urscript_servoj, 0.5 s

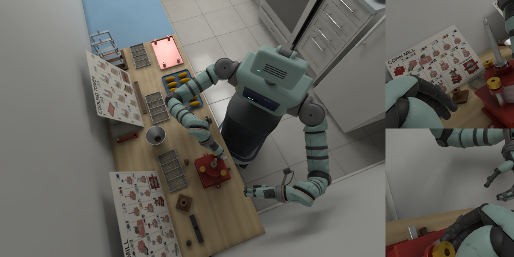R joints 79 46 -34 107 123 -101 20, 487 -47 146, 0 0 -100, 11 99 0, 19, tips 13 23 104, 18 54 105, 3 55 105. L joints 58 48 -3 106 114 -101 43, 549 160 181, -5 -42 -91, -75 62 -25, 32, tips 13 -17 105, 18 -62 105, 3 -61 105. Torso joints 148. Base. Camera 743 22 1047, -31 -24 -92, -55 83 -3
servoj([1.3772, 0.8019, -0.5918, 1.8684, 2.1463, -1.7658, 0.3429]) # right
rq_move(196) # right
set_thumb([0.013, 0.023, 0.104]) # right
set_index([0.018, 0.054, 0.105]) # right
set_middle([0.003, 0.055, 0.105]) # right
servoj([1.0205, 0.8304, -0.0460, 1.8530, 1.9861, -1.7610, 0.7453]) # left
rq_move(154) # left
set_thumb([0.013, -0.017, 0.105]) # left
set_index([0.018, -0.062, 0.105]) # left
set_middle([0.003, -0.061, 0.105]) # left
set_torso([0.148])
set_base([0.000, 0.000, 0.0000])

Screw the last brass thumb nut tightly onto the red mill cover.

servoj([1.3846, 0.7734, -0.5998, 1.9174, 2.0408, -1.7575, 0.3565]) # right
rq_move(178) # right
set_thumb([0.012, 0.020, 0.104]) # right
set_index([0.018, 0.057, 0.105]) # right
set_middle([0.003, 0.058, 0.105]) # right
servoj([1.0201, 0.8305, -0.0450, 1.8510, 1.9871, -1.7613, 0.7435]) # left
rq_move(155) # left
set_base([0.000, 0.000, 0.0001])
